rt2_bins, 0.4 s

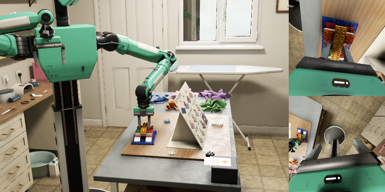R 404 -130 1348, 0 0 -100, 0 -100 0, 110. L 318 362 917, 1 0 -100, 50 87 0, 42. Base. Camera 1979 -308 1604, -89 36 -27, 39 92 -3

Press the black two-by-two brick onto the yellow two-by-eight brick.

0 128 128 128 128 128 128 0 128 129 143 128 128 128 158 128 128 128
